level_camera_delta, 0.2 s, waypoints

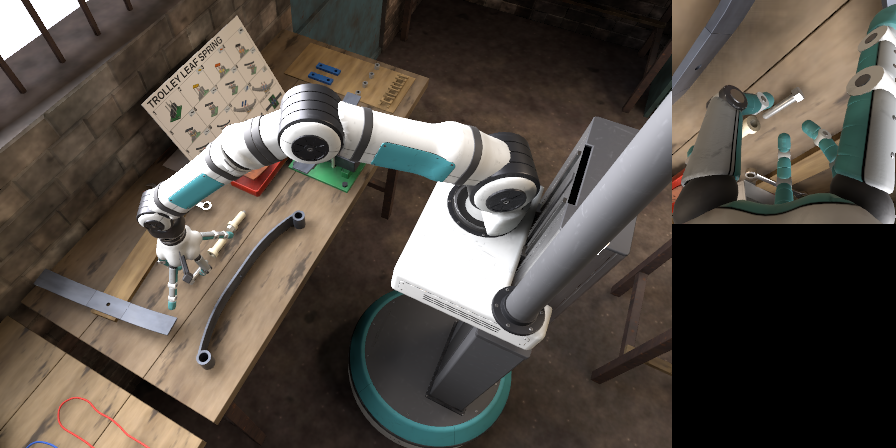R -365 1020 521, 0 100 1, -86 0 51, 49, tips 0 -33 147, 110 -36 131, 19 27 147, -19 26 147, -112 -37 130. Base. Camera 1923, 0 85 53, 100 0 0

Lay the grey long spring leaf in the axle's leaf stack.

R500488500499500500501t500500500i504499496m501500500r500501500l499500500 B500500500
